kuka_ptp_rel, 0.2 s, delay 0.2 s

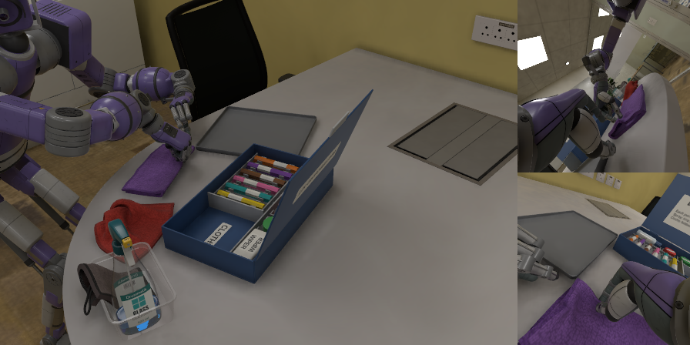R joints 117 8 -106 104 45 -68 105, 462 139 18, -11 19 -97, 99 15 -9, 0, tips 16 39 123, 17 55 124, 7 45 63, -10 43 56. L joints 19 40 18 103 120 -70 -96, 426 252 43, 46 -56 -69, -11 74 -67, 27, tips 15 -18 125, 15 -76 126, 7 -44 74, -10 -40 66. Torso joints 320. Base. Camera 1138 -1020 847, -29 78 -56, 95 32 -4

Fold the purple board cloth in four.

R: PTP_REL {A1 0.55, A2 0.18, A3 0.58, A4 0.49, A5 0.71, A6 -0.50, A7 -0.26}
L: GRIP(27.3)
